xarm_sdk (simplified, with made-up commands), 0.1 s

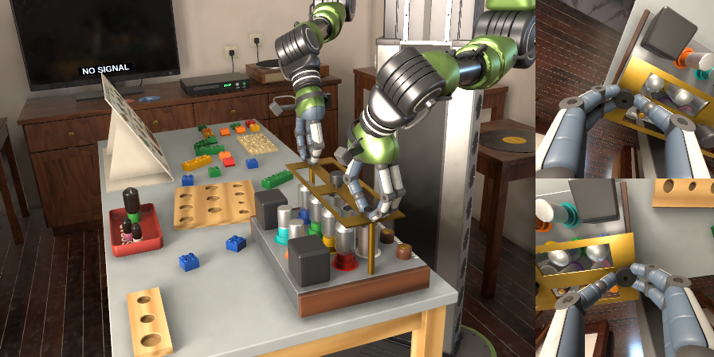R 264 -145 179, -2 0 -100, -70 -71 2, 16, tips 0 -18 143, 12 16 146, -12 16 146. L 458 66 178, 0 1 -100, -37 -93 -1, 18, tips 0 19 144, 12 -15 146, -12 -16 146. Base. Camera 1225 349 570, -78 -50 -38, -52 85 -6
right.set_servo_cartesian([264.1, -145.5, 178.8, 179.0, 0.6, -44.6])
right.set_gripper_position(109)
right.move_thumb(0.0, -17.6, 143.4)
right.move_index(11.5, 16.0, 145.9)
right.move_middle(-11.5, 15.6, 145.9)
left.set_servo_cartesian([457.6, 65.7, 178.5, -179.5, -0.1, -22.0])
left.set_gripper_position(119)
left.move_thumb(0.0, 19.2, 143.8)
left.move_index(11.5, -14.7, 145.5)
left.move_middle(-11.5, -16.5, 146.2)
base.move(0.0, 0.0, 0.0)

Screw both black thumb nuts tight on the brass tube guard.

right.set_servo_cartesian([265.1, -144.8, 179.4, 179.7, -0.1, -60.6])
right.set_gripper_position(19)
right.move_thumb(0.0, -14.6, 142.4)
right.move_index(11.5, 13.0, 144.9)
right.move_middle(-11.5, 12.6, 144.9)
left.set_servo_cartesian([456.4, 65.7, 178.8, -179.9, 0.3, -38.5])
left.set_gripper_position(26)
left.move_thumb(0.0, 17.1, 142.8)
left.move_index(11.5, -12.7, 144.5)
left.move_middle(-11.5, -14.5, 145.2)
base.move(-0.1, 0.0, 0.0)
